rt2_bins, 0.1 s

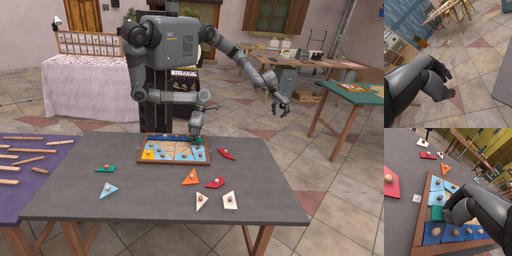R 329 -28 59, -1 0 -100, 44 -90 -1, 8, tips 16 34 124, 25 58 125, 6 58 124, -14 43 56. L 532 439 151, 1 0 -100, -96 -28 -1, 27, tips 17 -25 123, 25 -68 125, 6 -69 125, -13 -40 67. Base. Camera 1042 -733 674, -64 60 -49, 66 75 6

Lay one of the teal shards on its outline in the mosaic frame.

0 129 128 126 127 127 127 255 128 128 128 128 128 128 128 128 128 128 128 128 128 128 128 128 128 128 184 128 128 128 128 128 128 128 128 128 128 128 128 128 128 128
